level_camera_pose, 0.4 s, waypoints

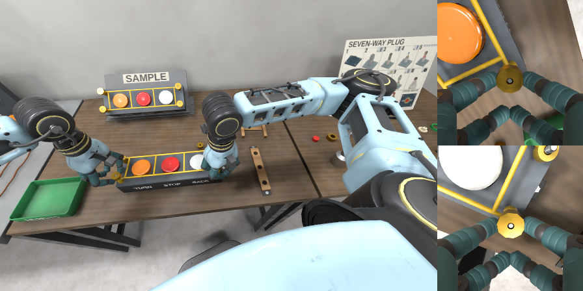R 7 435 231, 1 100 0, 84 -1 55, 19, tips 18 -17 131, 19 18 131, -19 6 127, -19 -6 127. L -320 435 220, 1 100 0, -33 0 -94, 20, tips 19 18 131, 19 -19 131, -19 -7 127, -19 7 127. Base. Camera 529, 0 80 60, 100 0 0
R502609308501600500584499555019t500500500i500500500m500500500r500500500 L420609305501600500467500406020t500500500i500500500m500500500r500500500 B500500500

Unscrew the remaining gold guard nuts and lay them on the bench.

R504609311500600500522500598004t500513495i500480492m500494497r500506497 L420609301501600500542500409005t500487496i500520492m500508497r500491496
